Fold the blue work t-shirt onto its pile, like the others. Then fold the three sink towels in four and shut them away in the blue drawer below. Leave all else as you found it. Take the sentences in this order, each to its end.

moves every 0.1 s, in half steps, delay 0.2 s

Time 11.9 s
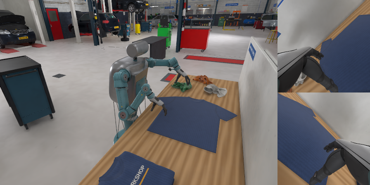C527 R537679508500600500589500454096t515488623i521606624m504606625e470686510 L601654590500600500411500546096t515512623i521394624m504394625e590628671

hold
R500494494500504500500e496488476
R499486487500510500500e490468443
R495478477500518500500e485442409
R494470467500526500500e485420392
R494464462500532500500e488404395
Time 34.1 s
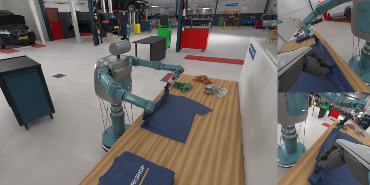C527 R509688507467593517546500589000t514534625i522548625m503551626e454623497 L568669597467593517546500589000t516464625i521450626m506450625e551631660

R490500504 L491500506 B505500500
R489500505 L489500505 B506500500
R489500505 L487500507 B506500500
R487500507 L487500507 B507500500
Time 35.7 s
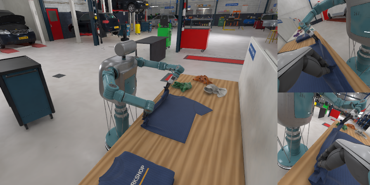C527 R509688507467593517546500589000t514534625i522548625m503551626e451620483 L567669597467593517546500589000t516464625i521450626m506450625e565636671

R470500515 L471500516 B516500500
R469500516 L470500518 B516500500
R469500516501500501500 L467500518 B516500500
R469500516e470494498 L469500516 B516500500
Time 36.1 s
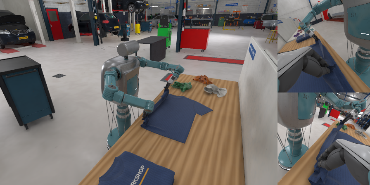C527 R509688507467593517546500589000t514534625i522548625m503551626e451619478 L567669597467593517546500589000t516464625i521450626m506450625e570637674

R467500515e470492498 L469500516 B516500500
R466500516 L467500515 B517500500
R467500518 L467500515 B517500500
R469500516 L469498516 B517500500
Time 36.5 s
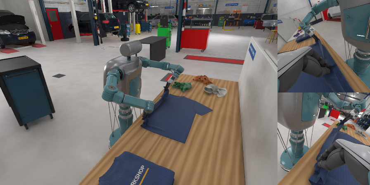C527 R508688507466593517546500589000t514534625i522548625m503551626e451618475 L567669598467593517546500589000t516464625i521450626m506450625e576638676

R469500516 L467500518 B517500500
R469500516 L469500516 B516500500
R469500516 L470500515 B516500501
R467500515 L469500516e493492524 B516500501
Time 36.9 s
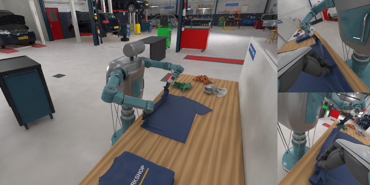C527 R509688507466593517546500589000t514534625i522548625m503551626e451619471 L566669597467593517546500589000t516464625i521450626m506450625e581638677

R470500515 L469500516 B516500500
R470500515 L470500515 B515500500
R470500515 L471500514 B515500500
R473500515 L473500515 B514500500
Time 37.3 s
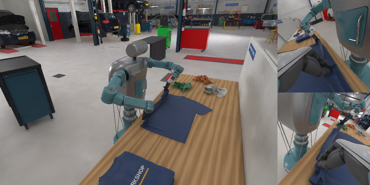C527 R508688507466593517546500589000t514534625i522548625m503551626e451619469 L566669598467593517546500589000t516464625i521450626m506450625e585637679

R474500514 L474500514 B514500500
R474500514 L474500514 B513500500
R476500512 L476500512 B513500500
R476500512 L476498512 B512500500
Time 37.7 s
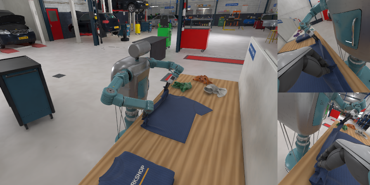C527 R508688508466593517546500589000t514534625i522548625m503551626e451620467 L566669598467593517546500589000t516464625i521450626m506450625e589637680

R477498511 L479500512 B511500500
R480498511 L480500511 B510500500
R481500510 L481500510 B510500500
R483500508 L483500508 B509500500
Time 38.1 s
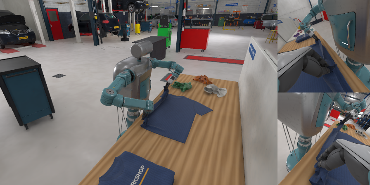C527 R508688508466593517546500589000t514534625i522548625m503551626e450620466 L566669598467593517546500589000t516464625i521450626m506450625e592637680

R484500507 L484500507 B508500500
R486500508 L486500508 B507500500
R487500507 L487500507 B506500500
R490500504 L490500504 B506500500
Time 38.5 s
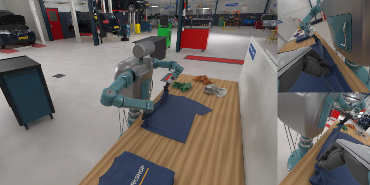C527 R508688508466593517546500589000t514534625i522548625m503551626e450621465 L566669598467593517546500589000t516464625i521450626m506450625e595636680

R491500503 L493500504 B505500500
R493500504 L494500503 B503500500
L494500503 B502500500
R497500503
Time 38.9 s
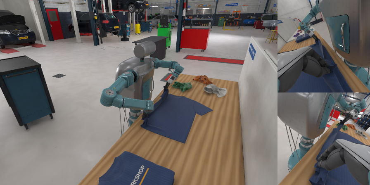C527 R508688508466593517546500589000t514534625i522548625m503551626e450621465 L566669598467593517546500589000t516464625i521450626m506450625e596636680

L499500501
hold
hold
hold
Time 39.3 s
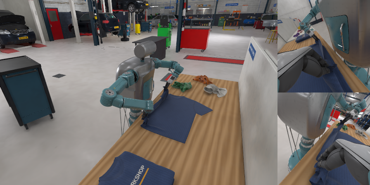C527 R508688508466592517546500589000t514534625i522548625m503551626e450621465 L566669598467593517546500589000t516464625i521450626m506450625e596636680

hold
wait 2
R506500494501500504500 L510504496501500504500
R513502490506500509500 L521510490504500510500
R520506486508500514500 L536516485508500514500
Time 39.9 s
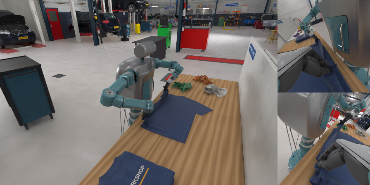C527 R508688508466592517546500589000t514534625i522548625m503551626e451621465 L566669598466593517546500589000t516464625i521450626m506450625e596636680

R523508481510500519500 L543520481510500519500
R524508479510500521500 L546522481511500520500
R524510482510500521500 L544524482511500520500
R521510485511500520500 L540526484511500520500
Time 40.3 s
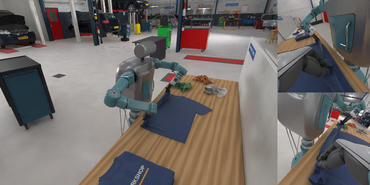C527 R512689505456587523546500589000t514534625i522548625m503551626e462621462 L573672595456587523546500589000t516464625i521450626m506450625e599640673

R519510485511500520500 L537528484511500520500
R517512486508500520500 L537530484511500520500
R516514488508500520500 L534530484510500519500
R514514489510500521500 L531532486510500519500
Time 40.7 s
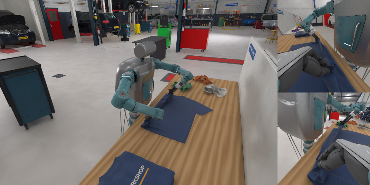C527 R516691501443577530546500589000t514534625i522548625m503551626e474623460 L581678592443577529546500589000t516464625i521450626m506450625e601645664

R513514490511500520500 L529532486511500520500
R514516492511500520500 L529536486511500520500
R513518493510500521500 L527538488510500519500
R509518494508500520500 L523536489511500517500
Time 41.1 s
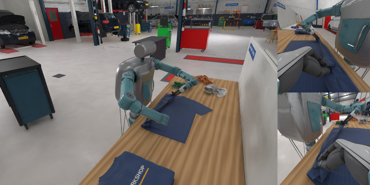C527 R518693499433565535546500589000t514534625i522548625m503551626e484627461 L587684589432565535546500589000t516464625i521450626m506450625e601650654

R506516494507500516500 L519532490510502516500
R504514496507500513500 L513526493507502513500
R504510499506500509500 L510518496506500509500
L507510499
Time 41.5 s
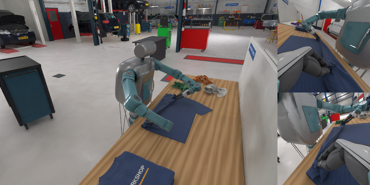C527 R520697498425553539546500589000t514534625i522548625m503551626e492632462 L592691587425553539546500589000t516464625i521450626m506450625e600653643

R500502500
L500500500
hold
hold
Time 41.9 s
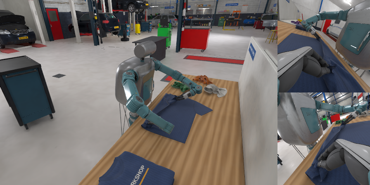C527 R520698498423550540546500589000t514534625i522548625m503551626e493633463 L593693586423550540546500589000t516464625i521450626m506450625e600653641

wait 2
R497500500 L499500501
hold
L499500501
R500500500501500501500
hold
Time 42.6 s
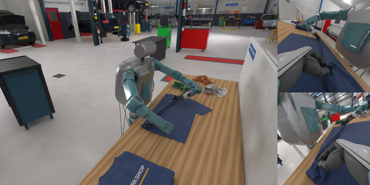C527 R520698498423550540546500589000t514534625i522548625m503551626e493632463 L592693586423550540546500589000t516464625i521450626m506450625e600653641

hold
R500502500 L500508500
R499506499 L501518501
R499510499 L501524501499500501500
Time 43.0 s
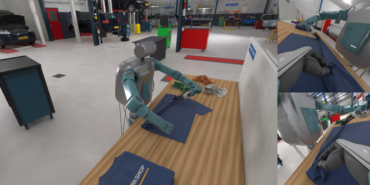C527 R520698498423550540546500589000t514534625i522548625m503551626e493633463 L592693586423550540546500589000t516464625i521450626m506450625e600654641

R499510499 L501524501
R499510499 L500524500
R497508500 L500522500
R499506501 L500514500
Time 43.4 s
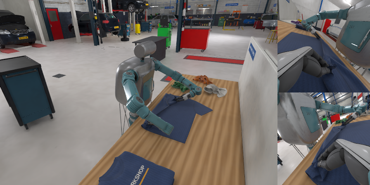C527 R520699498423550540546500589000t514534625i522548625m503551626e494634463 L593698587423550540546501589000t516464625i521450626m506450625e599656639

R500502500
hold
hold
R497500497 L503500503t505460479
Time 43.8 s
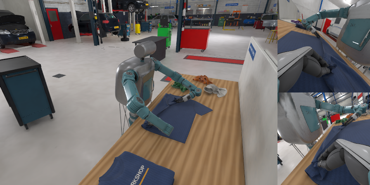C527 R520700498423550540546500589000t514534625i522548625m503551626e494634463 L592700587423550540546501589000t516464625i521450626m506450625e598656638

R497500494t505535484i497482490m502490493 L504500504t503467484i497521489m499508494
R497500494t503513494i499505500m501506498 L503500506t501489495i499501498m499493499e506492503
R497502494t501491499i500522501m500516499 L503500506t500511499i500481500m498484500
R496500493t501484499i500524500m499521500 L504500507t499518500i499477500m499479500
R496500493t500478501i499523499m499521500 L504500507t500522501i500475499m499481500
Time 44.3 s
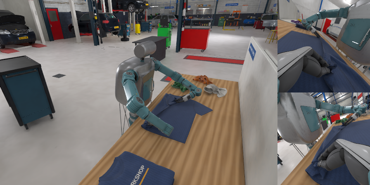C527 R519700497423550540546500589002t515537624i521552625m505554625e493634463 L593700588423550540546501589001t515463624i521448626m505446625e599655639

R497500494t500488501i500512499m500511500 L503500506t500513501i500488500
R497500494i500504500m500504500 L503500506t500504500i500497500m500496500
R497500494t500501500i500499500 L503500506
R497500494t500501500m500499500 L503500506
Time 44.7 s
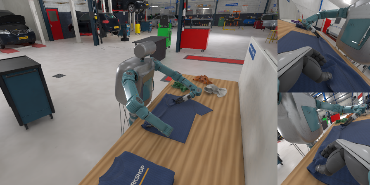C527 R518700496423550540546500589043t515518624i521576625m504575625e493634463 L594700589423550540546501589043t515482625i521424625m504425625e599655639

Ri500499500
hold
hold
hold
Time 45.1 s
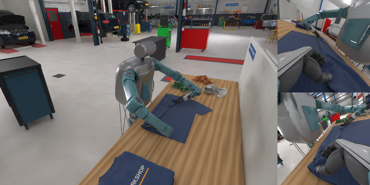C527 R518700495423550540546500589041t515519624i521574625m504575625e493634463 L594700590423550540546501589041t515481624i521425626m504425625e599655640

R510484493497500494500 L514482495497500494500
R523468486493500487500 L528464489495500486500
R536454477488500479500 L543450484489500477500
R544448471486500474500 L551446481486500471500
R547452468486500471500 L554450481484500469500
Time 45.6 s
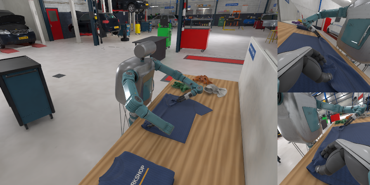C527 R522695492428558537546500589041t515519624i521574625m504575625e491630462 L600694588428559537546500589041t515481624i521425626m504425625e602651640

R549462470485500470500 L550458482484500469500
R549468470484500471500 L547466482484500469500
R547470468485500473500e504474499 L546468484484500469500
R547474468486500471500 L546470484484500469500
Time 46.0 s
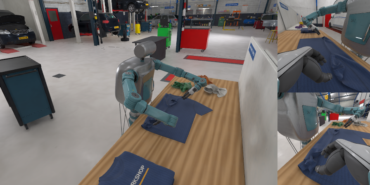C527 R533687485442576530546500589041t515519624i521574625m504574625e489624461 L611685583444578529546500589041t515481624i521425626m504425625e605643641

R549476470485498470500 L544472485484500469500
R547478468485500470500 L541476485484500469500
R546478470485500470500 L540476487484500469500
R546482470484500471500 L537480487484500469500e505478520
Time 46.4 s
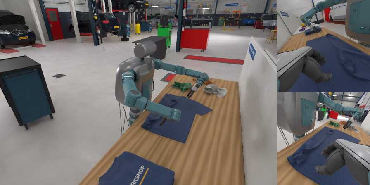C527 R544682478460589521546500589041t515519624i521574625m504574625e490620461 L621680580464591519546500589041t515481624i521425626m504425625e606638643

R547484471485500473500 L534482486484500469500
R547486471486500471500 L533486491484500469500
R544490471485500470500e501490499 L530488491484500469500
R541492474485500473500 L526492492486500471500
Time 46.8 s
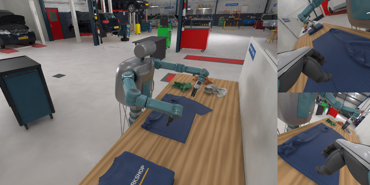C527 R555679471479597510546500589041t515519624i521574625m504574625e490619461 L630676576486599507546500589041t515481624i521425626m504425625e607634648

R537494478488500476500 L521494493488500476500
R530498482490500481500 L516498496489500480500
R520500486493500487500 L509500497492500486500
R510500493496500493500 L504500499496500493500
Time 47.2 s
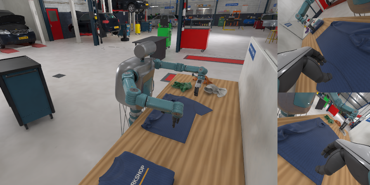C527 R563678466497600501546500589041t515519624i521574625m504574625e490618461 L635675575504600498546500589041t515481624i521425626m504425625e606635653

hold
hold
hold
B496500500
B484500500
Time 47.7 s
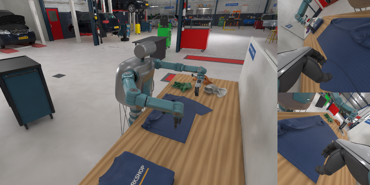C527 R565678465500600499546501589041t515519624i521574625m504574625e490618461 L636675574508600496546500589041t515481624i521425626m504425625e606635654

B471500500
B466500500
B473500500
hold
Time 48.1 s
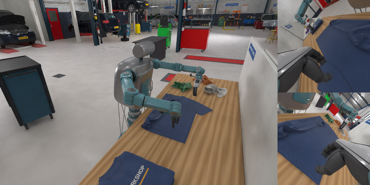C527 R557678469500600500546501589041t515519624i521574625m504574625e481618466 L628675578507600496546500589041t515481624i521425626m504425625e597635658

L506506497500500500500
L506504497
hold
hold
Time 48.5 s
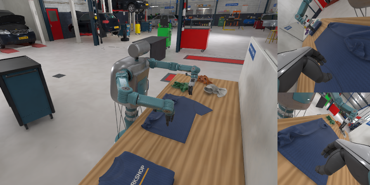C527 R553678471500600500546501589041t515519624i521574625m504574625e478618467 L624675580508600496546500589041t515481624i521425626m504425625e594635660

hold
hold
hold
R499500501 L499500501t500499500i500501500
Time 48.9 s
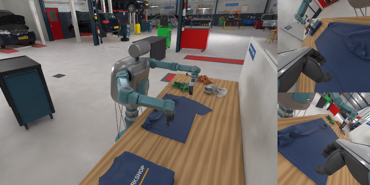C527 R553678471500600500546501589041t515519624i521574625m504574625e478618467 L624675580508600496546500589041t515481624i521425626m504425625e594635660

R490500507500506500500t500502500 L491500503500494500500m500501500
R480500514500512500500t500508499i500496500m500498500 L480500505500484500500
R467500521500518500500t500502500i500499500m500499500 L466500511500476503500t500499500
R460502528500522500500t500508499i500495500m500497500 L457502513500470503500
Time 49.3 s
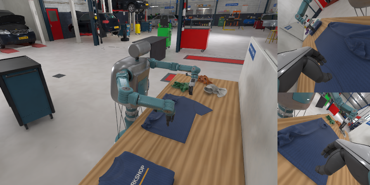C527 R552678472500600499549501587040t515520624i521574625m504574625e475618466 L623675581508600496543500590039t515480624i521426626m504426625e594635663

R457504530499526501500t500497500i500501500m500500501 L456504512500468503500
R457504530499526501500m500501500 L456502512499466501500
R460504528500526500500m500501500 L459504512499466501500
R461504526501526501500 L459506512500468503500
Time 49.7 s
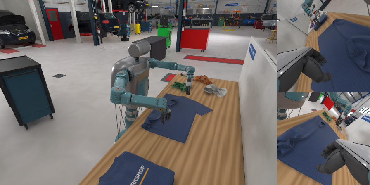C527 R543678478499600498563502578033t515524624i521571625m504573626e460618466 L614675583507600498523500597039t515480624i521426626m504426625e591636673

R463504525501526501500 L460506511499468504500
R464506523500526500500 L463508511499466504500
R466508525500526500500 L464508509500466503500
R467510523500526500500 L464508509500466503500
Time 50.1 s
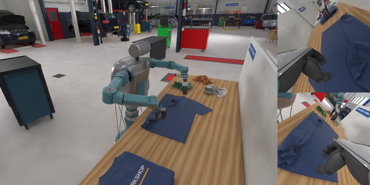C527 R535679483498600499576502565038t515521624i521573625m504573625e448619468 L605677586506600499498501600038t515480624i521426626m504426625e588636681

R468510522501526501500 L467510509500466503500
R470510521501526501500 L469510508499466504500
R473510518499526501500 L470512509499466504500e494504506
R473510515499526501500 L472514508500466503500e497504503
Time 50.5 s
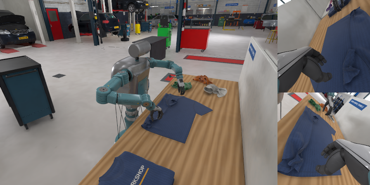C527 R528681488498600499587502548038t515521624i521573625m504573625e438620471 L598679588504600500474501596038t515480624i521426626m504426625e586637684

R474512517500526500500 L472514508500468503500
R476514515500526500500 L473514507500468503500
R479514515500526500500 L476516507500466503500
R480514514501526501500 L477518505500466503500
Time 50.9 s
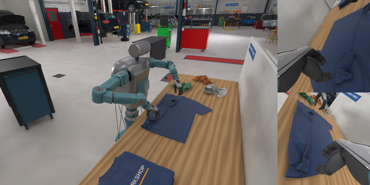C527 R523683492497600499595503531038t515521624i521573625m504573625e431620474 L592681590502600500451501587038t515480624i521426626m504426625e585639684

R481516512500526503500e483506511 L477518505500466503500
R483520511500526503500e487508510 L479520507499466501500
R486530508500526503500e494506506 L480530505500466500500
R487540507500524503500 L482542504500468500500
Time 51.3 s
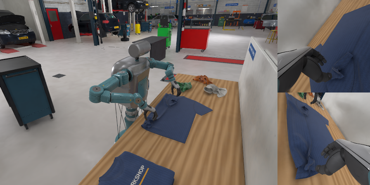C527 R518687495496600499599504512038t515521624i521573625m504573625e427621477 L587685591500600500431500572038t515480624i521426626m504426625e585645681

R489544508500522503500 L484554504500470500500
R490542507500522503500 L489558503500474500500
R493534504500518503500 L491550503500478500500
R496526501500512500500 L493536501500484500500
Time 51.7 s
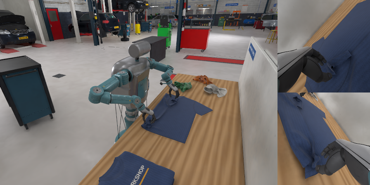C527 R515695496494600500600506495038t515521624i521573625m504573625e429622476 L583695592500600500416500554038t515480624i521426626m504426625e583653676

R497514500500506500500 L496518501
hold
hold
hold
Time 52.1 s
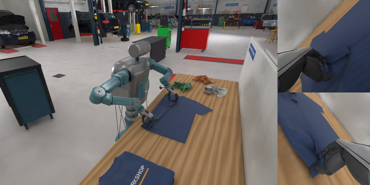C527 R514700497493600501599507487038t515521624i521573625m504573625e430622475 L582701592500600500411500546038t515480624i521426626m504426625e581657675

hold
R501504501t500502500i500498500m500497500 L501504499t500497500i500503500m500502500
R503506500t500504500i500496500m500495500 L501508499t500495500i500506500m500505500
R501506499m500495500 L501506499
R500502497t500504500i500496500m500495500 L504502499t500496500i500506500m500505500
R503500497t500503500i500496500m500495500 L504500499t500496500i500506500m500505500
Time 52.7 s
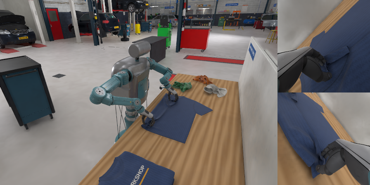C527 R515700497493600501599507487033t515523624i521571625m504570625e431622474 L583702592500600500411500547032t515477624i521430626m504429625e581657675

R503500497t500503500i500496500m500495500 L504500499t500496500i500506500m500505500
R503500497t500503500i500496500m500495500 Lt500496500i500506500m500505500
Rt500503500i500496500m500495500 L503500497t499496500i500506500m500505500
R503500497t500503500i500496500m500495500 L503500497t499496500i500506500m500505500
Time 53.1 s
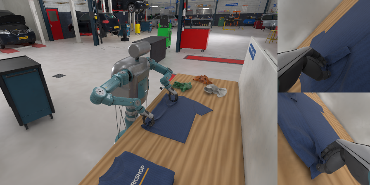C527 R515700496493600501599507487024t515526624i521566625m504564625e432622474 L583702592500600500412500547022t516472624i521437626m504435625e581657675

Rt500503500i500496500m500495500 L504500499t500496500i500507500m500505500e503492497
R503500497t500504500i500496500m500495500 L504500499t500495500i500507499m500505500
Ri500496500m500495500 Lt500495500i500507499m500505500
R501500499t499504500i500496500m500495500 L501500499t500495500i500507499m500505500
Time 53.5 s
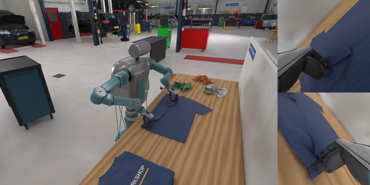C527 R516700496493600501599507487015t516530624i521561625m504559625e432622474 L584702592500600500411500546011t515468624i521444626m504441625e582656674

R503500497t499504500i500496500m500494500 L503500497t500495500m500505500
R503500497t500504500i500495500m500494500 L503500497t500494500i500505499m500505500
R503500497t500504500i500495500m500494499 L503500497t500494500m500505500
Rt500505500i500495500m500494499 Lt500492500m500506500
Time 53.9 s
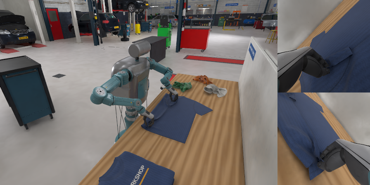C527 R516700495493600501599507487006t515534624i521557625m504553626e433622474 L585702591500600500411500547001t515464625i521449626m504446626e582656674

Rt500505500i500495500m500496499 Lt500494498m500501499
Rt500506500i500494499 Lt502480493i498512495m500505497
Rt500502499i500493498 Lt504466484i497522490m501510494
Rt501517494i499488495m501493496 Lt506457476i496528484m501514492
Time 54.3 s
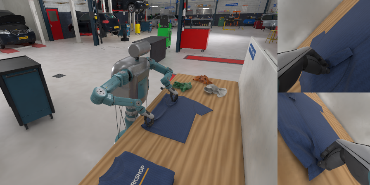C527 R517700495493600501599507487001t515535625i521553626m504549626e433622474 L585702591500600500412500547000t515463626i521450626m504449626e582656674

Rt503532486i497480490m501488493 Lt506458477
R501496499500502503500t505542478i496474486m501484491 L504496499501500501500
R501490496501504504500 L511488497503498506500i496524486
R506484492501508507500 L520480495506498509500
